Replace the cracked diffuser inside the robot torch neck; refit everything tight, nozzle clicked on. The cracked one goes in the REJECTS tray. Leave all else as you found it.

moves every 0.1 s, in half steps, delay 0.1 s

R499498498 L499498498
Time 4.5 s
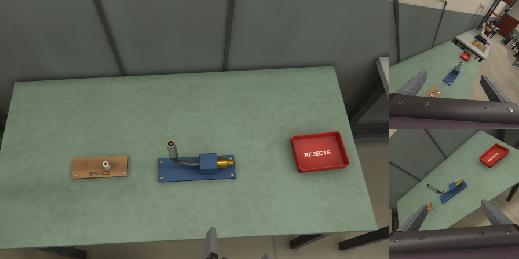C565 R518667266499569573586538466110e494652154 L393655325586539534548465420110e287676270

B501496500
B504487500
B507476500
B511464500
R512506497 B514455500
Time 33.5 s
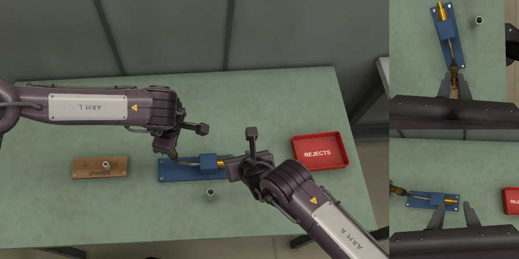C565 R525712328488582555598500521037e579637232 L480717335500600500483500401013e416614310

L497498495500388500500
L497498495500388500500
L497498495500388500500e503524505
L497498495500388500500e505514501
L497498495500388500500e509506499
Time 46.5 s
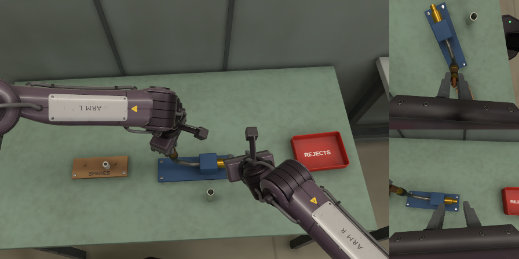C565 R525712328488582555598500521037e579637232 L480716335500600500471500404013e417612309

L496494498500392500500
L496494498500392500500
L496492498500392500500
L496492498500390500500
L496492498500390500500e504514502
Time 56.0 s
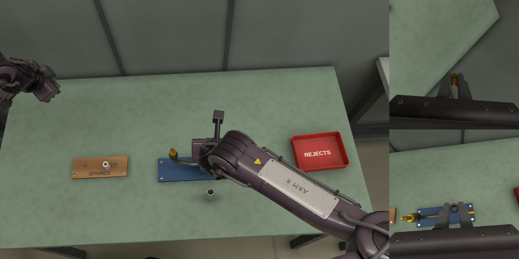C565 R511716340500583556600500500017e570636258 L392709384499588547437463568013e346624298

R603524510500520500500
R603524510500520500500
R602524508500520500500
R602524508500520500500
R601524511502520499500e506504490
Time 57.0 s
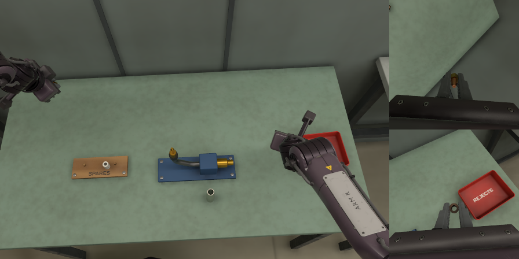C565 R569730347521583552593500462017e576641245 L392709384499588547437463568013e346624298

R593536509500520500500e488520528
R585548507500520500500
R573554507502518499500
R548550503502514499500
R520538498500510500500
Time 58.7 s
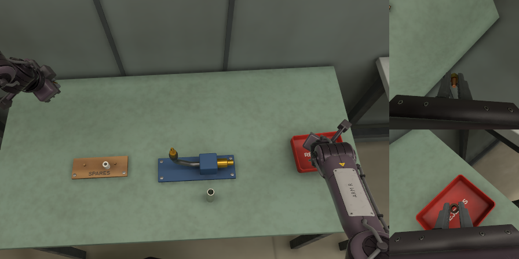C565 R597749350533583546582500442017e571649254 L392709384499588547437463568013e346624298

R496538498
R498536497
R499526498
R499514498
R499508498
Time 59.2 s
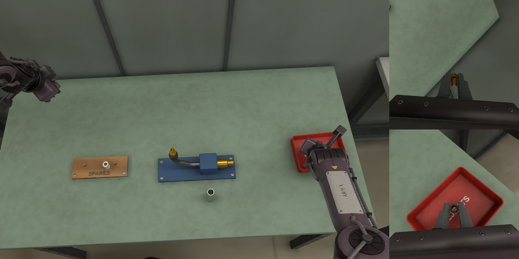C565 R597758350533583546582500442017e568654257 L392709384499588547437463568013e346624298

R498508497500500500519
R498504497
hold
hold
hold
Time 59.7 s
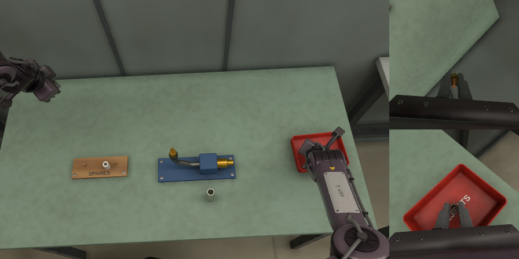C565 R597760350533583546582500442017e567656258 L392709384499588547437463568013e346624297

hold
hold
hold
R499478498500496500500
R496454498500492500500
R493430495500488500500
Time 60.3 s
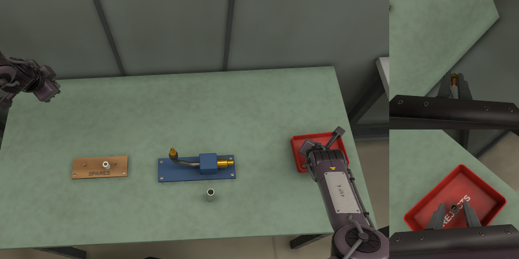C565 R597758350532583546582500443036e568655257 L392709384499588547437463568013e346624297

R483418494500484500500
R453434483500484500500e521460467
R423458470500482500500 L499498498
R406474464500482500500
R400482463500482500500
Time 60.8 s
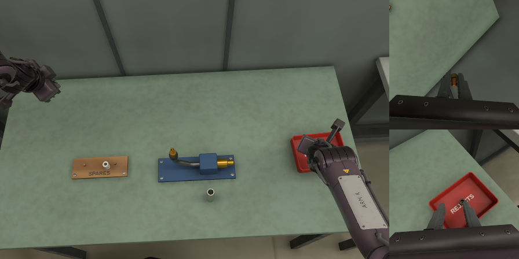C565 R587741347525582551590500456036e575644246 L392709384499588547437463568013e346624298

R398484464500480500500
R398482464500480500500
R397482462500480500500
R399484461500482500500e502492496
R399484461500482500500
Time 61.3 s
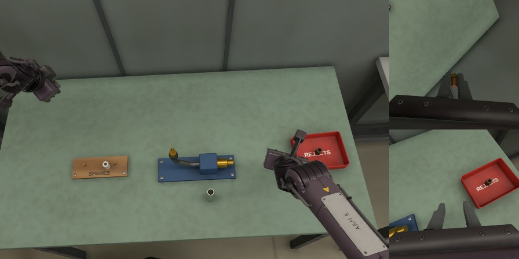C565 R559736337516582555596500473036e578642238 L392709384499588547437463568013e346624298

R398484464500480500500
R399484461500480500500
R399484461500482500500
R399484461498482501500
R397482462498480501500e491498537
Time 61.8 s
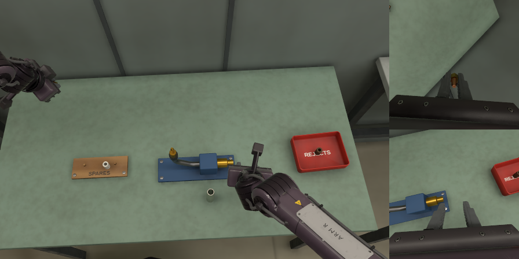C565 R530732327506582557600499491036e578642239 L392709384499588547437463568013e346624298

R398482464500480500500e485498546
R399486465500482500500e483504554
R397490469501482502500e475504565
R395492477501480502500e462508575
R393498486500480500500e449514587
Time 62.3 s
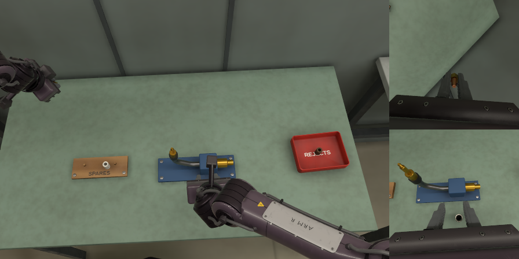C565 R502728317495582557600500509036e573642252 L392709384499588547437463568013e346624298

R390504494500480500500
R393508502500482500500
R395512510500482500500
R397518518500480500500
R400520523500480500500e424516557
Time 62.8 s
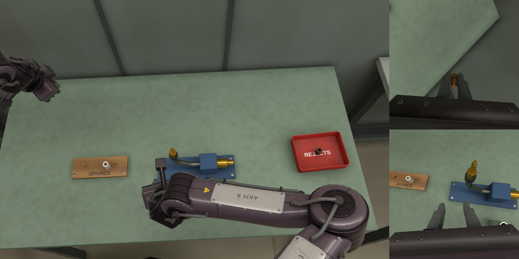C565 R471730317485582555596500528036e555648275 L392709384499588547437463568013e346624298

R401522529500482500500
R403526532500482500500
R405526531499480503500
R408526532501480502500
R415534533501482502500
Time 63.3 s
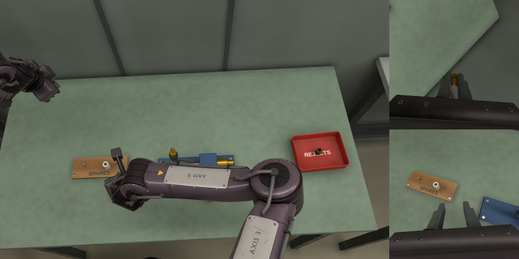C565 R443737326475583550589500545036e533654288 L392709384499588547437463568013e346624298

R425542529500482500500
R450542522500486500500
R476536511501490502500
R497522502
R504504500
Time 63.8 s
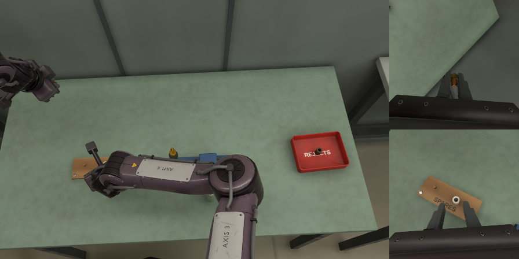C565 R425748333468583546582500557036e518659291 L392709384499588547437463568013e346624298

hold
hold
hold
hold
R503500498
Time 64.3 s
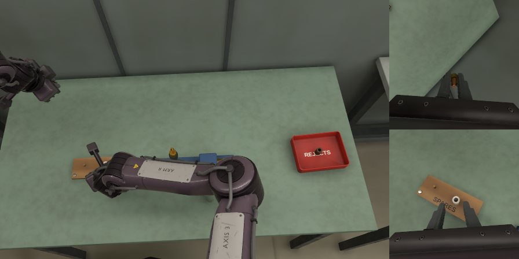C565 R425749333467582546582500558036e518659291 L392709384499588547437463568013e346624298

hold
hold
R503498498
hold
hold
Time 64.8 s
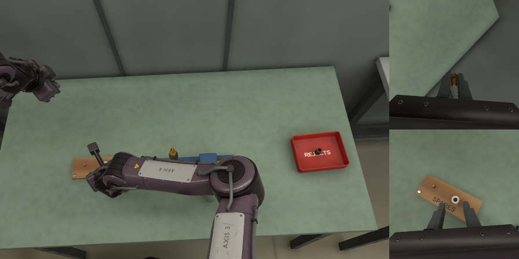C565 R426749333467582546582500558036e518659291 L392709384499588547437463568013e346624298

R498508504
R494518510
R494524513
R493526516
R492522514
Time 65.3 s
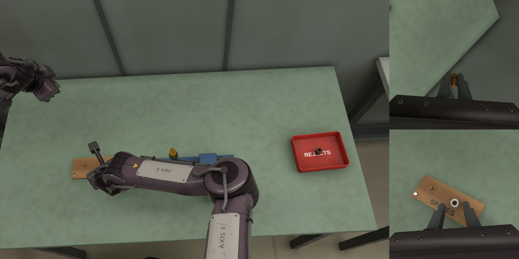C565 R424754336467583546582500558036e515661291 L392709384499588547437463568013e346624298

R493518508
R498510504
hold
hold
R501498497500500500477
hold
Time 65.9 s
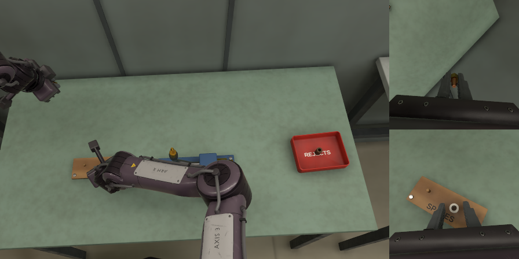C565 R423757338467582546582500558036e512663291 L392709384499588547437463568013e346624298

hold
hold
hold
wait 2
R503498498500500500496
hold
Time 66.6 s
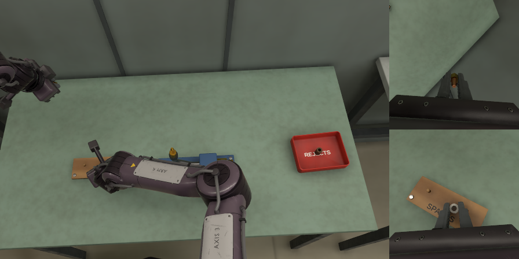C565 R423757338467583546582500558017e512663291 L392709384499588547437463568013e346624298

R501498497
hold
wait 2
R502490499
R502484499
R502478496
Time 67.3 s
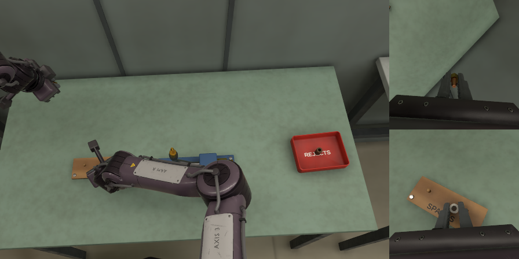C565 R423757338467583546582500558017e512663291 L392709384499588547437463568013e346624298

R502472496
R511454498500504500500
R517432497500508500500
R521412497500512500500e521458509
R525402499502514499500
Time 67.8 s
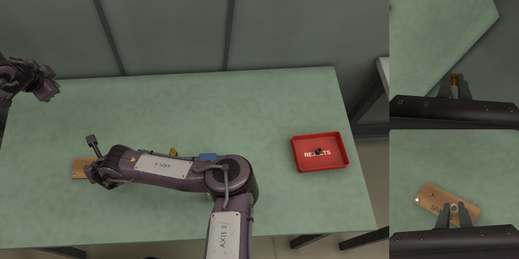C565 R425746338469583547583500555017e516658292 L392709384499588547437463568013e346624298

R529398497500514500500
R533398497500514500500
R545404497499514498500
R555410496499514498500
R570422494500514500500
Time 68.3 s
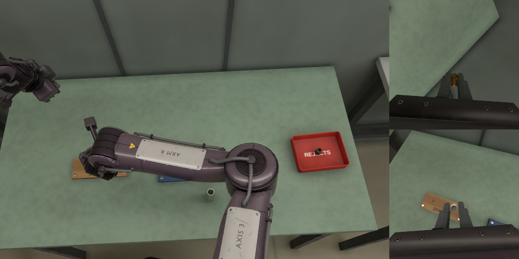C565 R433718338475582551590500544017e524646293 L392709384499588547437463568013e346624298

R585438495500516500500
R598462494500516500500
R605482495499514498500
R607494494499514498500
R606502492500514500500
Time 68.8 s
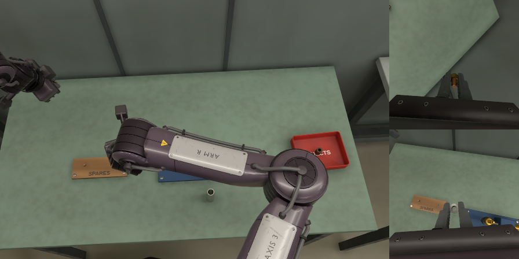C565 R457704337482582554595500531017e542639286 L392709384499588547437463568013e346624298

R590514492500512500500
R572522493500510500500e546504460
R545530497
R520532498
R506520499
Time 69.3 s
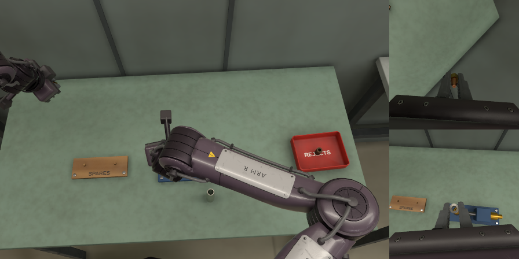C565 R479709336488582556598500522017e558641274 L392709384499588547437463568013e346624298

R501506497
hold
hold
hold
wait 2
R501502497
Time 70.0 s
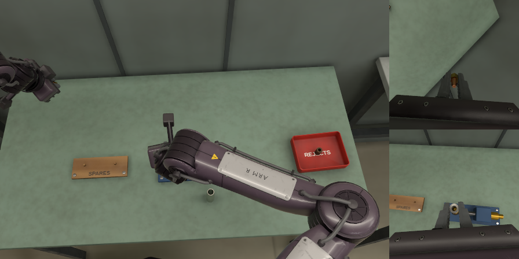C565 R480712336488582555598500522017e558642273 L392709384499588547437463568013e346624298

R501504497498500501500
R501506497
R502506499
R502506496
R502504496
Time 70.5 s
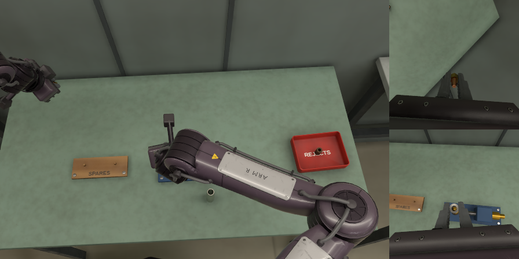C565 R480713337488583555598500522017e558643273 L392709384499588547437463568013e346624298

R501502497
hold
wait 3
R501500497
R501506497
R501510497
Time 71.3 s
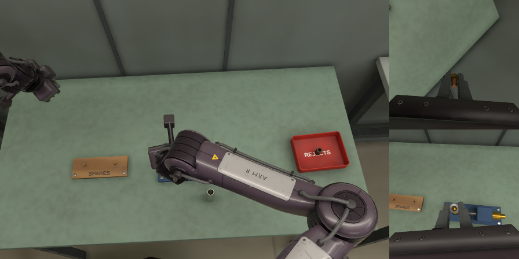C565 R480714336488583555598500522017e558644273 L392709384499588547437463568013e346624298

R503510498
R502510499
R501510497
R501510497
R501508497
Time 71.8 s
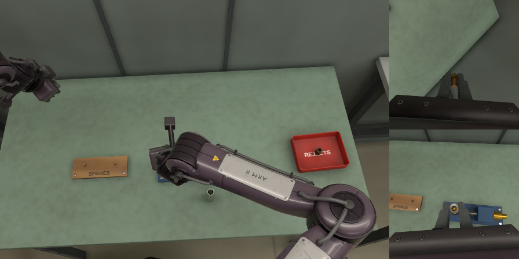C565 R480717336488583555598500522017e558645273 L392709384499588547437463568013e346624298

R501508497
R501510497
R501510497
hold
hold
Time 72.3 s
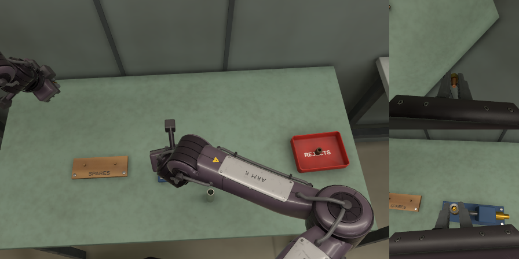C565 R480720336488583555598500522017e558647273 L392709384499588547437463568013e346624298

R501500497500500500530
hold
hold
hold
hold
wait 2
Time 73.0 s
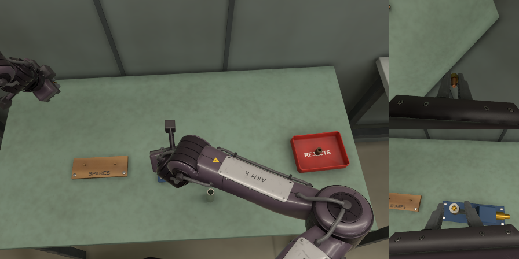C565 R480721336488583555598500522047e558647273 L392709384499588547437463568013e346624298

hold
R502496496
R505482488
R509466476
R524458470
R545460470
